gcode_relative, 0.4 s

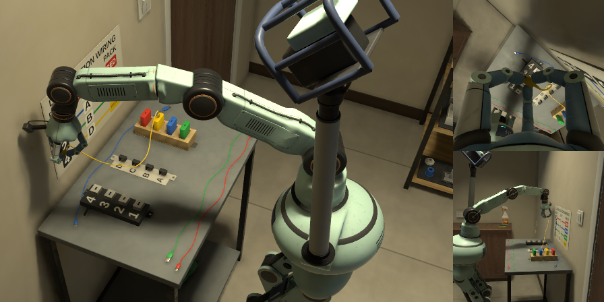R 651 251 254, 14 6 -99, 17 -99 -3, 15, tips 0 -16 131, 14 6 132, -14 6 132. Base. Camera -127 1180 1435, 22 -67 -70, -93 -36 5

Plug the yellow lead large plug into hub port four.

G91 G1 X-1.8 Y9.2 Z9.7 A0.3 B-1.0 C0.0 S0.5
